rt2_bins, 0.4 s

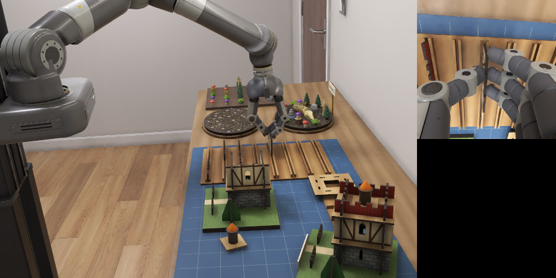R 673 193 85, 6 -1 -100, 99 -13 6, 0, tips 0 -13 175, 30 9 178, 0 9 178, -30 9 177. Base. Camera 357 -1173 624, 8 92 -37, 99 -12 -8

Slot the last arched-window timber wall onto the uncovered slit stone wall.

0 115 105 161 128 127 173 255 128 128 128 128 128 128 128 127 128 128 128 128 128 128 128
